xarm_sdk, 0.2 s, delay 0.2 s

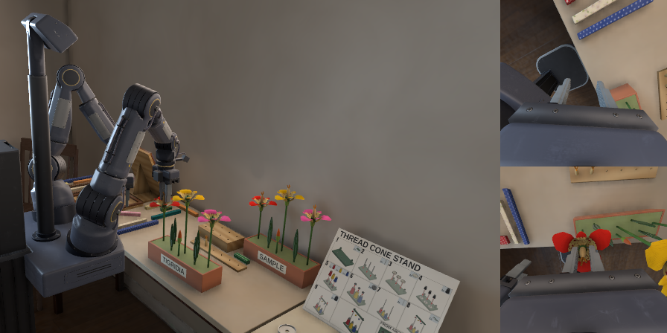R 393 -69 252, 1 -1 -100, 4 -100 1, 21. L 302 119 182, 0 0 -100, 86 -50 -1, 50. Base. Camera -552 -1445 925, 68 67 -30, 72 -69 8
right.set_servo_cartesian([392.5, -69.3, 251.6, 179.2, -0.4, 2.4])
right.set_gripper_position(160)
left.set_servo_cartesian([302.0, 119.1, 182.2, -179.7, 0.0, 59.9])
left.set_gripper_position(387)
base.move(0.0, 0.0, 0.0)

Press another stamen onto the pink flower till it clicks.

right.set_servo_cartesian([392.7, -69.5, 265.0, 179.2, -0.4, 2.4])
base.move(0.1, 0.0, 0.0)
